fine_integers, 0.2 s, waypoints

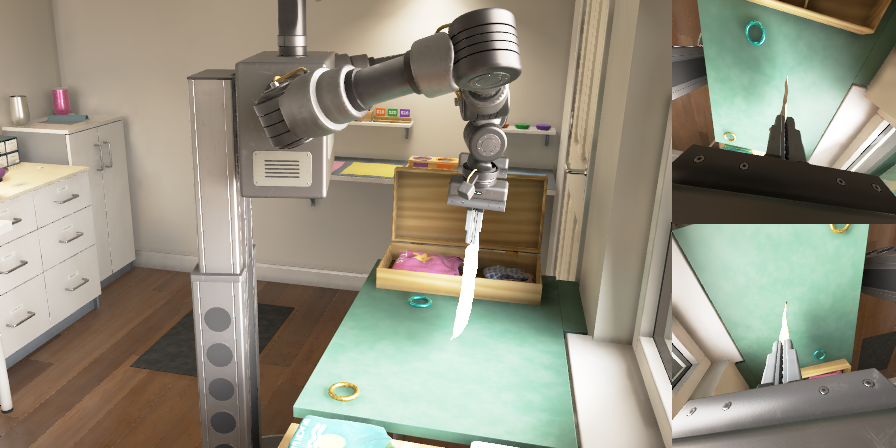R 428 -182 304, -3 15 -99, -98 21 6, 2. L 475 42 303, -7 -13 -99, 98 -20 -5, 2. Base. Camera 209 -1473 742, -4 95 -31, 100 4 1
42805,-18177,30366,-19208,23859,2041,167,47513,4202,30258,23858,19446,-2191,182,0,0,0

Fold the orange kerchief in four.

42816,-18102,30459,-19214,23858,2036,326,47538,4241,30230,23855,19510,-2185,340,-19,0,3
